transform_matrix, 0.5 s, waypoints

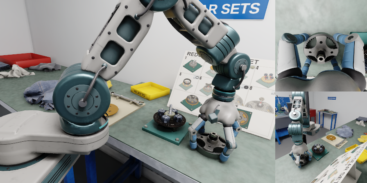R 263 -511 23, 0 0 -100, 93 36 0, 107, tips 0 -63 157, 63 0 158, 0 64 158, -64 0 158. Base. Camera -241 -349 371, 92 17 -36, 20 -98 4
matrix: -0.356 0.935 0.000 0.263 0.935 0.356 0.003 -0.511 0.003 0.001 -1.000 0.023; gripper: 0.107; thumb: 0.000 -0.063 0.157; index: 0.063 0.000 0.158; middle: 0.000 0.064 0.158; ring: -0.064 0.000 0.158
base: 0.000 0.000 0.000

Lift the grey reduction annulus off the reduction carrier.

matrix: -0.358 0.934 0.000 0.263 0.934 0.358 0.002 -0.511 0.001 0.001 -1.000 0.020; gripper: 0.131; thumb: 0.000 -0.075 0.157; index: 0.075 0.000 0.158; middle: 0.000 0.076 0.158; ring: -0.076 0.000 0.158
base: 0.000 0.000 0.001
